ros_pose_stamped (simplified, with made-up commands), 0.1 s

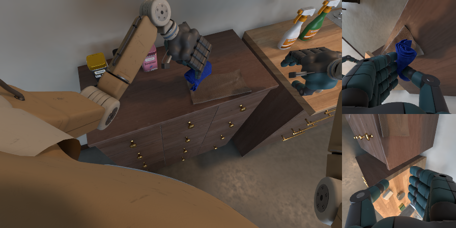R 717 -214 1095, 60 21 -77, 65 43 63, 57, tips 0 -43 181, 43 40 184, 14 40 184, -14 40 184, -43 40 184. L 593 155 1090, 26 -52 -81, 14 85 -50, 9, tips 0 21 179, 43 -14 183, 14 -14 183, -14 -14 183, -43 -14 183. Camera 80 29 1613, 44 21 -87, 43 -90 0
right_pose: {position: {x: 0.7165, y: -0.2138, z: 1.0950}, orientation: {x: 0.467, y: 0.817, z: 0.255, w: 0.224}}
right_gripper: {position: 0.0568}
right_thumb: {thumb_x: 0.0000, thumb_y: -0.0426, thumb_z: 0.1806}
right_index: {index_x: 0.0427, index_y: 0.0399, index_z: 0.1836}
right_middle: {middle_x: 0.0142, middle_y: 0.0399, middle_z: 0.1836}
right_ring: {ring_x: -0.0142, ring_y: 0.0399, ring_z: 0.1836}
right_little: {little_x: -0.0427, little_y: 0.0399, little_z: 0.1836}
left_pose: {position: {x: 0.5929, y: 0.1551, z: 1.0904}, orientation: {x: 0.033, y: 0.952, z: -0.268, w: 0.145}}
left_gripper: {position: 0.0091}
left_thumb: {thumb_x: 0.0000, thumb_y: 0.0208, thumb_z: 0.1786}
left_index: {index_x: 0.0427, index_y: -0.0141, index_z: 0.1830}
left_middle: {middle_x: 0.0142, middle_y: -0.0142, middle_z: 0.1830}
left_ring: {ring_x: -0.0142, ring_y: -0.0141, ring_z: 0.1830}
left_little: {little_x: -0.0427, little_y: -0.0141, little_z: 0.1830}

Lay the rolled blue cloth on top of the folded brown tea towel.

right_pose: {position: {x: 0.7170, y: -0.2142, z: 1.0944}, orientation: {x: 0.467, y: 0.817, z: 0.255, w: 0.223}}
right_gripper: {position: 0.0576}
right_thumb: {thumb_x: 0.0000, thumb_y: -0.0432, thumb_z: 0.1807}
right_index: {index_x: 0.0427, index_y: 0.0400, index_z: 0.1836}
right_middle: {middle_x: 0.0142, middle_y: 0.0400, middle_z: 0.1836}
right_ring: {ring_x: -0.0142, ring_y: 0.0400, ring_z: 0.1836}
right_little: {little_x: -0.0427, little_y: 0.0400, little_z: 0.1836}
left_pose: {position: {x: 0.6271, y: 0.1295, z: 1.0835}, orientation: {x: 0.128, y: 0.944, z: -0.281, w: 0.116}}
left_gripper: {position: 0.0000}
left_thumb: {thumb_x: 0.0000, thumb_y: 0.0122, thumb_z: 0.1755}
left_index: {index_x: 0.0427, index_y: -0.0100, index_z: 0.1816}
left_middle: {middle_x: 0.0142, middle_y: -0.0100, middle_z: 0.1816}
left_ring: {ring_x: -0.0142, ring_y: -0.0100, ring_z: 0.1816}
left_little: {little_x: -0.0427, little_y: -0.0100, little_z: 0.1816}
